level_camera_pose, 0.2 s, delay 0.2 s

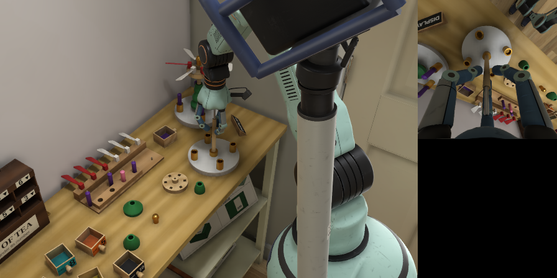R 25 905 1100, 0 100 -1, -49 -1 -87, 21, tips 0 -19 146, 16 9 147, -16 9 147. Base. Camera 1815, 1 65 76, 100 -1 0
R506726525500600499451499413021t500500500i500500500m500500500 B500500500

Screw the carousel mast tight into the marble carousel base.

R506726525500600499520499402011t500504500i496497500m505497500
